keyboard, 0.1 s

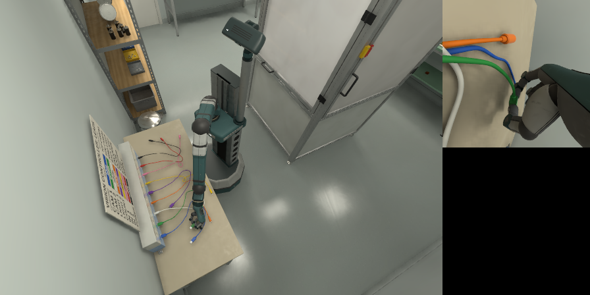R -159 1260 257, -58 66 -48, 64 0 -77, 3, tips 18 33 106, 24 59 108, 6 44 64. Base. Camera 1283, 1 84 54, 100 -1 0

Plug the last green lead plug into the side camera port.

> a4 r15 s1 e1 x3
